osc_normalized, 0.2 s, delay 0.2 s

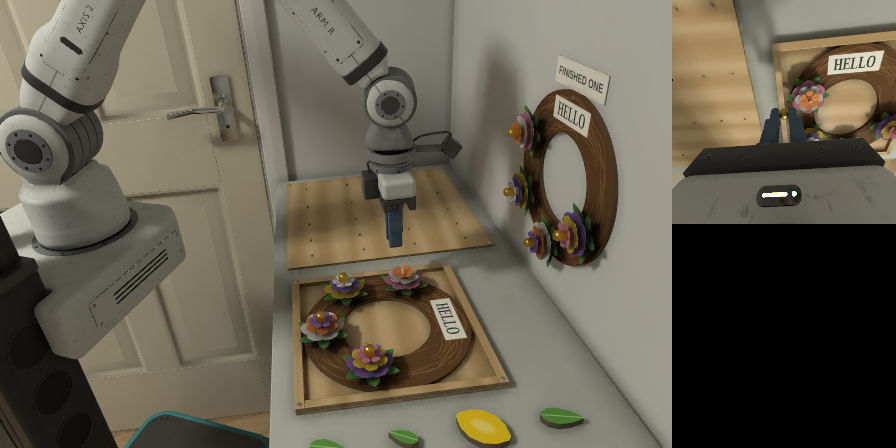R 193 -490 78, 0 0 -100, -91 -42 0, 13. Base. Camera -473 -663 499, 81 33 -50, 33 -94 -8

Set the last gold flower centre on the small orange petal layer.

[-0.043, -0.037, -0.001, 0.000, 0.000, 0.000, 1.00, 0.000, 0.000, 0.000]
